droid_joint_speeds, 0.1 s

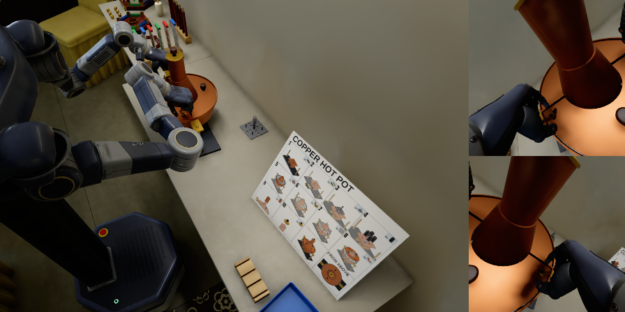R joints -8 72 -81 87 33 -98 88, 446 124 962, 1 0 -100, 100 0 1, 24, tips 15 19 125, 15 73 126, 6 43 69, -10 42 60, -22 41 55. L joints -97 -44 113 113 45 -86 7, 445 349 962, 0 0 -100, -100 1 0, 23, tips 15 -21 125, 15 -74 126, 7 -45 65, -9 -41 59, -22 -40 53. Torso joints 600. Base. Camera 287 -706 1741, 25 57 -79, 91 -41 -1

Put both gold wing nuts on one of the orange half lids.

[0.21, 0.02, 0.04, 0.13, 0.03, 0.00, -0.13, 0.62, 0.000, 0.000, 0.000, 0.000, 0.000, 0.000, 0.000, 0.017, 0.036, 0.000, -0.001, 0.016, -0.002, 0.000, 0.015, -0.08, -0.21, 0.17, -0.20, 0.20, 0.02, -0.07, 0.62, 0.000, 0.000, 0.000, 0.000, 0.000, 0.000, 0.000, -0.005, 0.019, 0.000, 0.000, 0.000, 0.013, 0.010, 0.033, 0.000, 0.000, 0.000, 0.00]
